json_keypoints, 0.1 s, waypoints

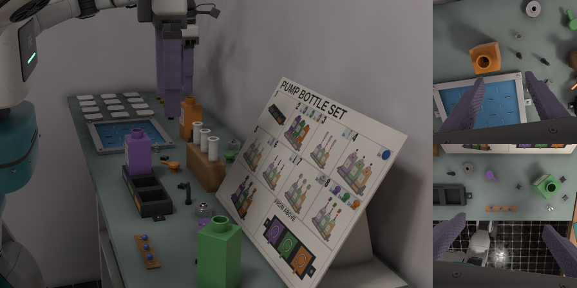R 390 -240 289, 0 0 -100, 0 -100 0, 128. L 493 357 171, -1 0 -100, 14 -99 0, 67. Base. Camera 307 -1092 509, 18 93 -33, 98 -18 2
{"right": {"points": [390.0, -240.4, 408.9, 390.2, -166.1, 289.1, 390.2, -314.1, 288.8]}, "left": {"points": [494.0, 357.1, 290.9, 499.5, 313.4, 171.1, 487.0, 399.9, 170.8]}, "base": [0.0, 0.0, 0.000]}

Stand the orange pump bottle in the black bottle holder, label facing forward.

{"right": {"points": [390.5, -239.9, 409.0, 390.7, -165.7, 289.2, 390.6, -313.7, 288.9]}, "left": {"points": [510.1, 386.7, 276.0, 517.0, 343.5, 156.1, 504.3, 430.0, 156.0]}}
